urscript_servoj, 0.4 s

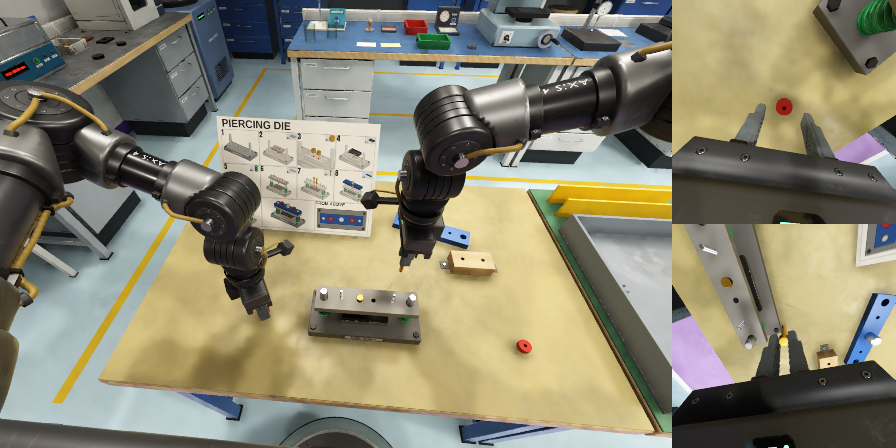R joints 108 14 -111 113 -68 10 97, 462 -107 160, 0 0 -100, 100 0 0, 13. L joints 94 26 -117 127 -67 -12 128, 389 191 53, 0 0 -100, -87 -50 0, 50. Torso joints 786. Base. Camera 128 6 629, 66 5 -75, 8 -100 0
servoj([1.8848, 0.2530, -1.9451, 1.9703, -1.1897, 0.1659, 1.6938]) # right
rq_move(226) # right
servoj([1.6433, 0.4519, -2.0471, 2.2171, -1.1747, -0.2057, 2.2330]) # left
rq_move(139) # left
set_torso([0.786])
set_base([0.000, 0.000, 0.0000])

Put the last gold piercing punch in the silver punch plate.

servoj([1.8967, 0.1203, -1.8419, 2.1040, -1.2098, 0.1654, 1.9702]) # right
rq_move(255) # right
servoj([1.6433, 0.4505, -2.0467, 2.2156, -1.1748, -0.2050, 2.2329]) # left
set_base([0.000, 0.000, 0.0002])
